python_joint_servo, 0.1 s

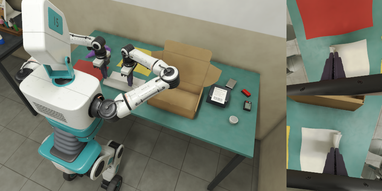R joints 110 42 -103 115 -76 85 -20, 397 -161 81, -1 0 -100, -100 -1 1, 2. L joints 96 18 -86 103 97 -94 -4, 390 21 81, -1 0 -100, 100 1 -1, 2. Torso joints 257. Base. Camera -360 -579 1018, 58 25 -77, 40 -91 1
right.servo_j([1.927, 0.737, -1.796, 2.005, -1.320, 1.485, -0.355])
right.gripper.move(0.002)
left.servo_j([1.680, 0.313, -1.507, 1.800, 1.700, -1.642, -0.061])
left.gripper.move(0.002)
torso.move(0.257)
base.move(0.000, 0.000, 0.000)

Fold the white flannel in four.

right.servo_j([1.903, 0.702, -1.796, 1.903, -1.335, 1.489, -0.419])
right.gripper.move(0.000)
left.servo_j([1.670, 0.298, -1.513, 1.709, 1.678, -1.645, -0.139])
left.gripper.move(0.000)
